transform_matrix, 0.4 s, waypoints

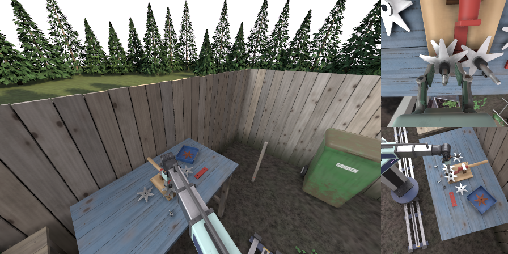R 550 458 90, -1 0 -100, 87 -49 -1, 46. Base. Camera 43 192 840, 85 21 -48, 24 -97 0
matrix: 0.492 0.870 -0.005 0.550 0.870 -0.492 0.002 0.458 -0.001 -0.005 -1.000 0.090; gripper: 0.046
base: 0.000 0.000 0.000

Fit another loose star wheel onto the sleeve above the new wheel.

matrix: 0.492 0.870 -0.005 0.569 0.870 -0.492 0.002 0.454 -0.001 -0.005 -1.000 0.168
